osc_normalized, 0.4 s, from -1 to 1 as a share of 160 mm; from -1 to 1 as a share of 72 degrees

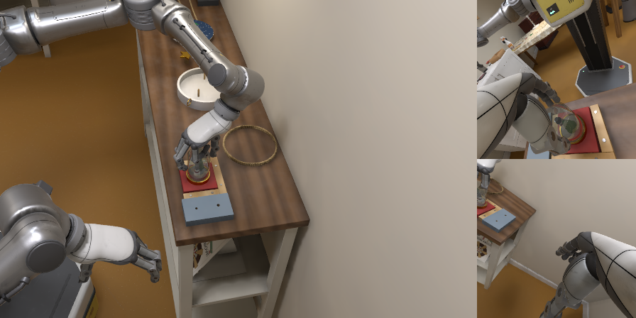R 571 -255 204, 0 0 -100, 94 34 0, 104, tips 9 -10 133, 25 112 135, 7 113 135, -11 113 131. L 632 146 96, 0 0 -100, 74 67 0, 68, tips 12 -9 134, 25 -93 136, 7 -94 135, -11 -43 72. Camera 793 -674 995, -5 68 -73, 98 16 8

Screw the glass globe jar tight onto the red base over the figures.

[0.001, 0.001, 0.000, 0.000, 0.000, 0.000, -1.00, 0.000, 0.000, 0.000, 0.000, 0.000, 0.000, 0.000, 0.000, 0.000, 0.000, 0.000, 0.000, 0.000, 0.004, -0.002, 0.000, 0.000, 0.000, -0.16, 0.007, -0.030, 0.000, 0.000, 0.020, 0.000, 0.000, 0.029, 0.005, 0.000, 0.000, 0.000]
